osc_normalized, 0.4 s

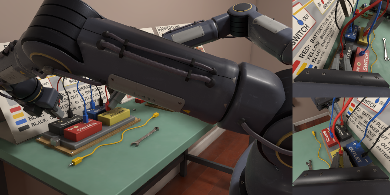R 609 -15 77, 27 66 -71, 92 -38 0, 11. L 678 138 77, 19 -68 -71, -96 -26 0, 11. Base. Camera 16 619 374, 56 -77 -30, -81 -58 0

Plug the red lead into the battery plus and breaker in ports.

[-0.002, 0.000, -0.061, -0.004, 0.006, -0.002, 1.00, 0.002, -0.004, -0.059, 0.003, 0.004, 0.001, 1.00, 0.000, 0.000, 0.000]
